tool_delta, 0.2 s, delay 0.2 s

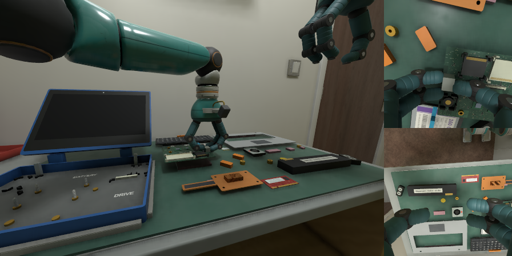R 266 -77 256, 0 100 0, -97 0 -24, 45, tips 0 -32 130, 12 31 131, -12 31 131. L 40 131 350, 0 100 0, -92 0 -38, 9, tips 0 13 129, 12 -13 131, -12 -13 130. Base. Camera 165, 0 18 98, 100 0 0

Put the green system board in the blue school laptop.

R500500500t500500500i500500500m500500500 L510542425500500500491t500492495i500509496m500505497 B500500500
